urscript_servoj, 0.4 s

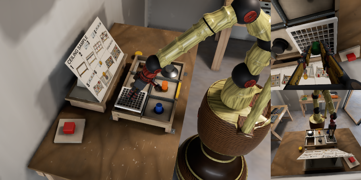R joints -23 -13 49 94 -22 29 51, 569 177 972, 41 -2 -91, 16 99 5, 27. Torso joints 163. Base. Camera 281 985 1978, 21 -63 -75, -96 -29 -2
servoj([-0.4044, -0.2183, 0.8637, 1.6405, -0.3845, 0.4995, 0.8825])
rq_move(203)
set_torso([0.163])
set_base([0.000, 0.000, 0.0000])

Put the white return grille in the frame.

servoj([-0.4061, -0.2107, 0.8811, 1.6389, -0.4022, 0.4796, 0.9035])
rq_move(255)
set_base([0.000, 0.000, 0.0002])
